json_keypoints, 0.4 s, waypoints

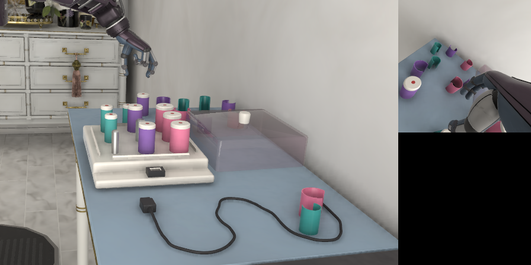R 464 -244 145, -1 1 -100, 99 -14 -1, 45, tips 13 11 104, 20 69 105, 6 68 105, -9 33 55, -18 33 50. Base. Camera 249 -1611 418, 27 92 -30, 96 -26 7
{"arm": {"points": [464.8, -245.3, 264.8, 432.0, -239.8, 145.0, 496.3, -249.0, 144.6], "thumb": [12.5, 10.9, 104.5], "index": [20.1, 68.6, 105.3], "middle": [5.6, 68.4, 105.0], "ring": [-8.5, 33.5, 55.5], "little": [-17.9, 33.0, 50.2]}, "base": [0.0, 0.0, 0.000]}

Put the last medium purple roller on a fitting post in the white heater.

{"arm": {"points": [500.7, -150.5, 218.4, 467.5, -144.9, 98.6, 533.0, -155.7, 98.3], "thumb": [12.6, 9.6, 104.5], "index": [20.2, 68.8, 105.3], "middle": [5.6, 68.5, 105.0], "ring": [-8.0, 33.6, 56.0], "little": [-18.0, 33.0, 50.7]}, "base": [0.0, -0.1, 0.000]}
